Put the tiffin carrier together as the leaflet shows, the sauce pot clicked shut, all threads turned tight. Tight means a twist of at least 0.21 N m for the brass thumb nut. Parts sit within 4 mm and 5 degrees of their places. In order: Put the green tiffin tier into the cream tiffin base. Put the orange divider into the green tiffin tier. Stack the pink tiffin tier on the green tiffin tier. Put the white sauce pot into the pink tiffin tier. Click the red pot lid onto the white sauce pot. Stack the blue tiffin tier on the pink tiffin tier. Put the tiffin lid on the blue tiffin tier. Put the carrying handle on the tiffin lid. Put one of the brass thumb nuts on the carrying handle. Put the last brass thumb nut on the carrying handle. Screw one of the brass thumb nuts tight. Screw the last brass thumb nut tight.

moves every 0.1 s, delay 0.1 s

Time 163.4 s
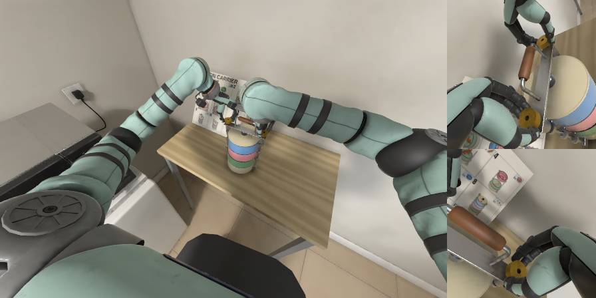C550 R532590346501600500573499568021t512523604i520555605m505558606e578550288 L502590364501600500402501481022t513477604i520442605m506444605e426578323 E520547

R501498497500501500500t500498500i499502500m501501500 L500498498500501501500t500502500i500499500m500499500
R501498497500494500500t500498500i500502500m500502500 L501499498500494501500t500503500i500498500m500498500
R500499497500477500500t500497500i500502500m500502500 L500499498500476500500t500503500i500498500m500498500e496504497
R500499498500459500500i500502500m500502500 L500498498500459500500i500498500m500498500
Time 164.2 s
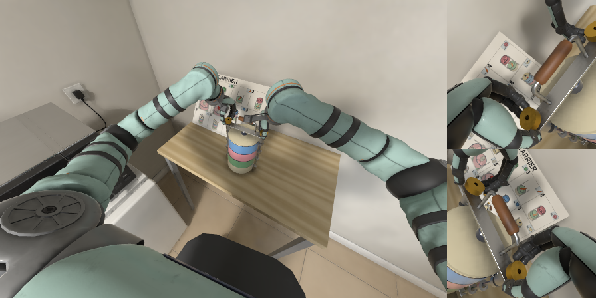C550 R532590345500600499494501600025t512521604i519557605m505561605e592566281 L501590364499600500453499412025t513479604i520441605m506443605e425575325 E520547

R501498500502469501500t501503500i501497500m500496500 L501498499501470500500t500501500i500505500
R500498499501488501500t500499500m500495500 L500498499500489500500t502496499i500501499m500501499
R500499499500499500500t500501500i500501500m500501500 L499499499500499500500t503490498i500501499m500502499
R499499500500505500500t499506498i499500499m500499499 L499499499500505500500t503486497i499502499m500503499
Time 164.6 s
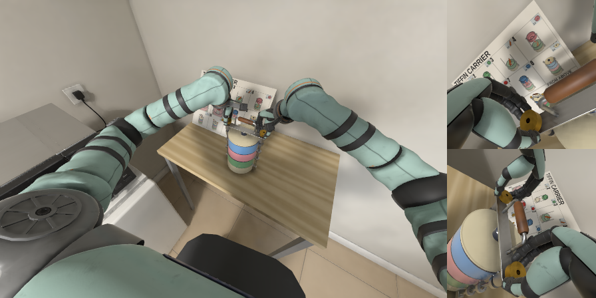C550 R532590346500600500468500595023t513521605i520555605m505557605e594569279 L501590364500600500477500403023t512479604i520443605m506445605e428573326 E520547

R500499499500518500500t500509498i499499499m500499499 L500499498500518500500
R500498499500531500500t500505499i500499500 L501499499500531500500i499505499m499504498
R500498499500536500500t501505499 L501499499500536500500m499505498
R500498499501537500500t501505499i500498500m500497499 L500499499500537500500t501490497e494511494
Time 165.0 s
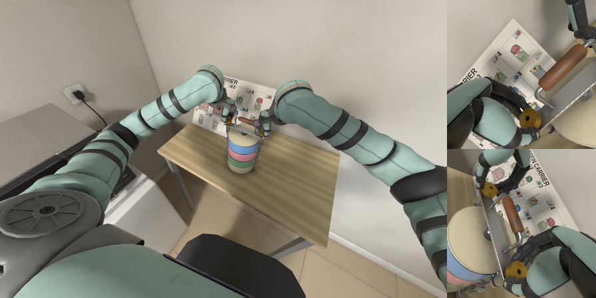C550 R533590346500600500506500600022t512523604i520556605m505559605e591565282 L502590364500600500442500419021t513477604i519442605m505445605e424576324 E520547

R501498499501538500500t501507499m500496499 L500498499500538500500
R501498498500537500500t501508498i499497499 L501498498500537500500
R501498498500537500500t501508498m500495499 L501498498500537500500e508504501
R501498498500535500500t501506499m500496499 L501498498500535500500t499493498i500505499m500503499
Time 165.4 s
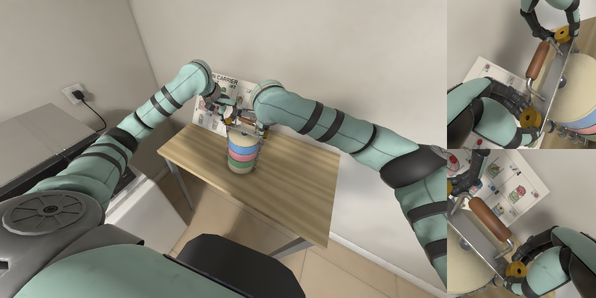C550 R533590346500600500559500581021t513524604i520555605m506559605e582556287 L502590364500600500407500463021t514477604i520442605m505445605e424578323 E520547

R501498498500523499500t500502500i500499500m500499500 L500498498500523500500t500498500i500502500m500501500
R500498498500509500500t500499500i501500500m500501500 L500498498501509500500t500501500i500499500m500499500
R501498497500501500500t500498500i500501500 L500498497501501501500t500501500i500499500m500499500
R501498497500494500500t500498500i500502500m500502500 L500499497500494501500t500502500i500498500m500498500
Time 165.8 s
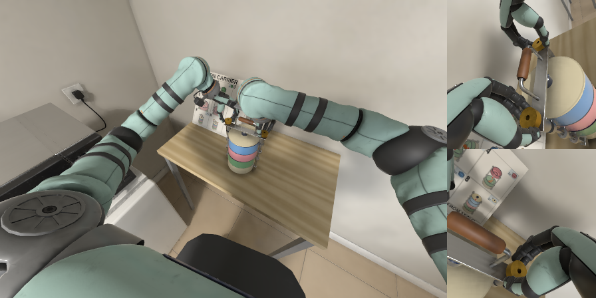C550 R533590345501600500574500567023t513522604i520556605m506560605e578550288 L502590364500600500402500482024t514478604i520440605m505444605e426578323 E520547

R500498497500477500500t500497500i500503500m500502500 L500499498500477500500t500502500i500498500m500498500
R500499497500460501500i500502500m500502500 L500498498500459500500t500503500i500498500m500498500e492500498
R501499498500451501500 L501498498500451500500t500502500
R502499499501450500500t500503500i500498500m500499500 L502498498501450500500t499498500i500504500m501502500
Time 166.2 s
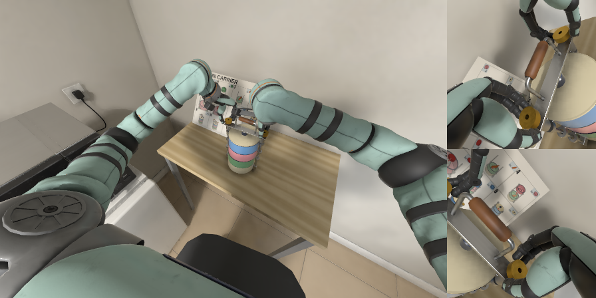C550 R532590345500600499531501595028t513520604i520559605m506562605e587562284 L501590364500600500424499435028t514480604i520438605m505441605e423577323 E520547

R502498499501450500500t500505500i500496500 L502498499501450500500t499496500i500505500m501505500e511487508
R501498499501453501500i500496500 L501498499500454500500i500506500
R501499500501469501500t500502500i500499500m500498500 L501498499500470500500t499500500i500501500m500499500
R501499500501488501500t500505499i499499500m499496499 L501498499500488500500t501496499i500502499m500500499
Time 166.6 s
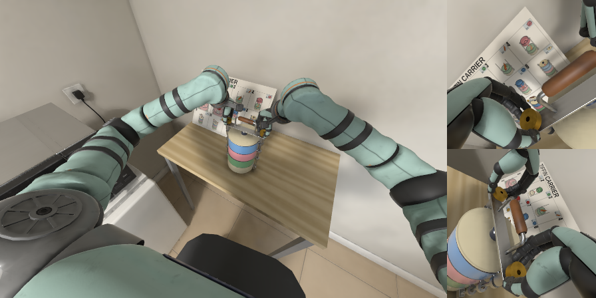C550 R532590346500600500469500595024t514522605i520556605m506561605e594569279 L501590364499600500476500403023t512479605i520443606m506445605e427571327 E520547

R500499499500499500500t500510497i499498499m499495498 L500498499500499500500t502491498i499503499m500502499
R499499499500505500500i499497499 L499499499500506500500t502488497i499504498m500504498
R499498499500518500500t500510497i500496499m500495499 L499499499500519500500t502490498i499504499
R500498499500531500500 L500498499500531500500t501490498i500505499m500504499
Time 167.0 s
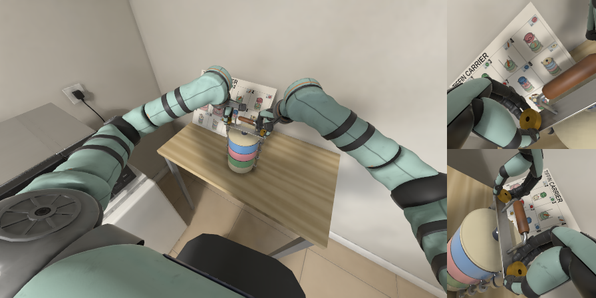C550 R532590345500600500479500598020t513524604i519555605m505559605e594568279 L501590364499600500466500406021t513478604i519443605m506445604e426572326 E520547

R500498500500536500500e485489511 L500498499500536500500e491514492
R500498499500537500500 L500499499500537500500i500506499
R501498499501538500500t500507498 L501499499500537500500
R501498498501538500500t500508498m500494498 L501498498500537500500
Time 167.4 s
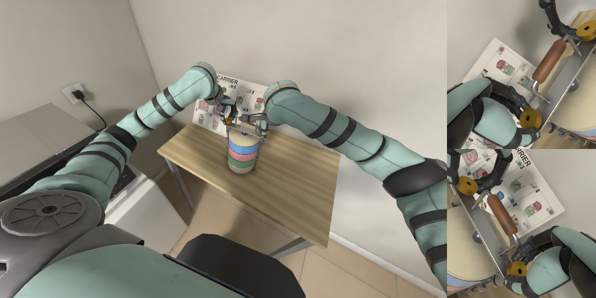C550 R533590346500600500534500594020t513525604i520555605m505559605e587562284 L502590364499600500421500438021t513477604i520442605m506445605e423577323 E520547

R501498498500537500500t500507498m500495498 L500498498500537500500e507505501
R501498498500535500500t500504499i499499500m500497499 L500499498500535500500t499493498i499505499
R501498497500523500500t500501500i500499500m500499500 L500499498500523500500t500498500i500502500m500501500
R500498497500509500500t500499500i500501500m500501500e494486502 L500498498500509500500t500501500i500499500m500499500
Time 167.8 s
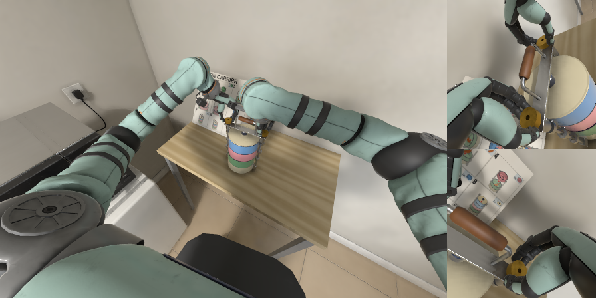C550 R533590345501600500573500568021t514524604i520555605m506560605e578552288 L502590364501600500402500481022t513477604i520441606m506444605e425577323 E520547

R501498497500501500500i500501500m500501500 L500498497500501501500t500502500m500499500
R501498497500498500500t500498500i500502500m500502500e502496499 L500499497500498501500t500502500i500499500m500498500
Rt500498500i500502500m500502500 Lt500503500i500498500m500498500
R500498498500499501500t500498500i500502500m500502500 Lt500503500m500498500
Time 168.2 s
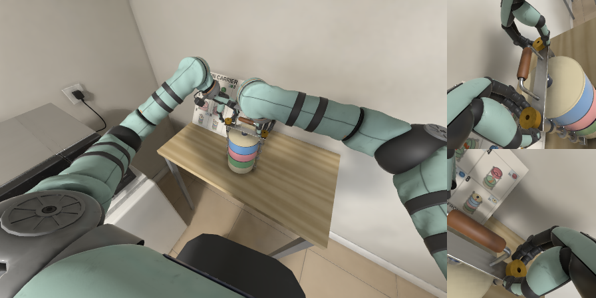C550 R533590346501600500573499568025t514522604i521558605m506562605e578549289 L501590364500600500402500481026t513479604i520439606m506442605e425578323 E520547

Li500498499m500498499
hold
R501499498501499500500i499500499m500499500 L501498498501499500500
R502499499501494500500m500498500 L502498498501494500500i500501500
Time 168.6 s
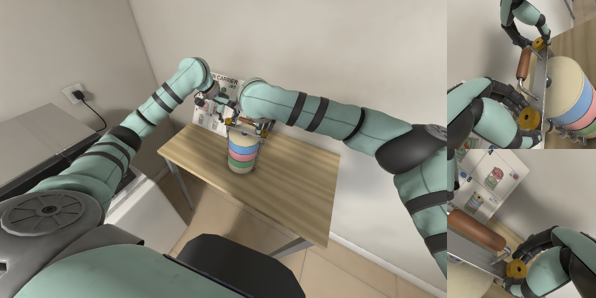C550 R533590346500600500572499569027t514521604i521559605m506563605e578550288 L502590364500600500402500480030t513481604i520437605m506440604e425578323 E520547

R503499499500487500500 L502499497500486500500t500501500
R502499499500473500500 L501499497500473500500m500499501
R501498499500460500500t499498500i500501501 L501498498500461500500e495497500
R501498498500455500500t499497500i500502501 L501498498500455500500
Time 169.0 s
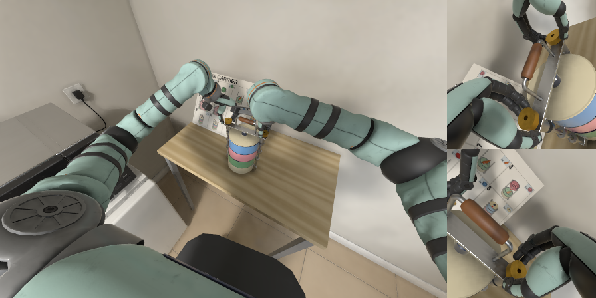C550 R533590346500600500541500591027t514521604i520559605m506561605e586558285 L502590364500600500417500444031t513482604i520438605m506439605e423577323 E520547

R502499498500454500500t499501501i500499501m500497500 L501498498500453500500t500498500i500502500m500502500e506491505
R502499499500453501500t500504500i500496500m500495500 L501498499500454500500t500496500i500504500m500505500
R501499499500456501500t500504500i500495500 L501498499500457500500
R501499499501472501500t500501500i500497500 L501498499501472500500t500496500i500504500m500505500
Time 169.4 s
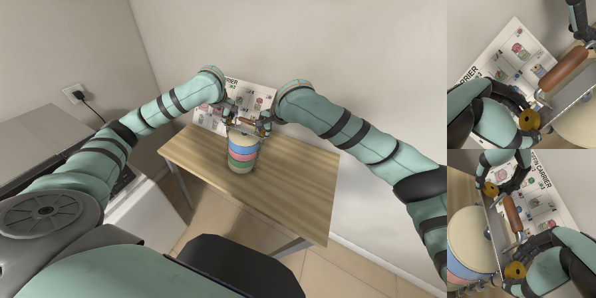C550 R533591346500600500474500596024t513521605i520557605m506557605e595567279 L502591364500600500471500404025t513479604i520441605m506442605e426572326 E520547

R500498499501489501500t500504499 L500498499501489500500t500501500i500504500
R499498499500499500500t499509498i500498499m499498499 L500499499500499500500t500499500i499500500m500501500
R499499499500506500500t499512497i500496498m499497498 L499499499499506501500t501495499i499500500m499502499
R499499499500519500500 L500499498499519501500t501490498i499502499m499503498
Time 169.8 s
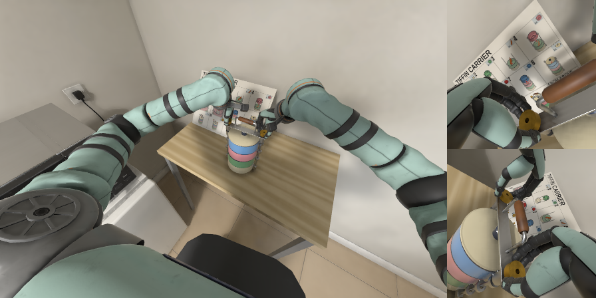C550 R533591346500600501468500595022t513522604i520555605m505557605e596568278 L502590364499600500477500403024t513480605i520442605m506444605e427571327 E520547

R500498499500531500500t500511497i499497499m500495498 L500499498500531500500t501488497i499504499m499504498e489515493
R500498499500536500500 L499498499500536499500t501490498i500505499
R500498500500537500500 L499498499500537499500i500506499m500505499
R500498499500537500500 L500498499500537500500t499491498
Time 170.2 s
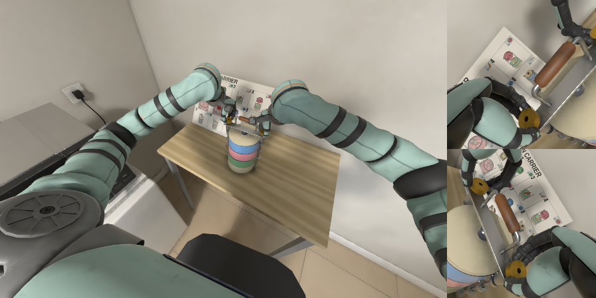C550 R533590346500600500518500598021t512523604i520555604m505558605e591561283 L502590364500600500432500426021t514477604i520442605m505444605e422575324 E520547

R501498498501537500500 L501498499500537500500e503507498
R501498498501537500500 L501498498500537500500
R500498498500535500500t501507499m500495499 L500498498500535500500t499493498i499505499m500504499
R501498498500523500500t500502500i500499500m500498500 L501498498500523500500t500498500i500502500m500501500
